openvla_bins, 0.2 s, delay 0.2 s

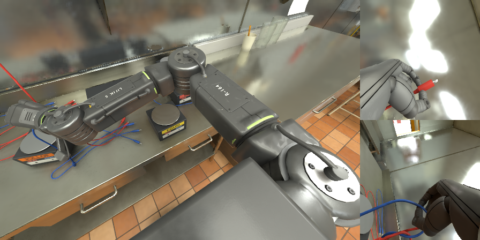R -414 -1 367, -61 -1 80, -77 -24 -59, 0, tips 15 33 90, 16 43 91, 5 36 62, -8 34 55, -18 33 50. L -335 -460 -119, 51 -86 10, 86 49 -15, 2, tips 16 -28 90, 16 -48 91, 5 -38 53, -8 -36 47, -18 -35 43. Base. Head -30 51. Camera 553, 0 -62 -78

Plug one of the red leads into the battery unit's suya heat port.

128 140 142 128 128 128 1 128 128 128 128 128 128 128 128 127 128 129 127 128 128 128 128 128 128 128 128 128 0 128 128 128 128 128 128 128 128 128 128 128 128 128 128 128 128 128 128 128 128
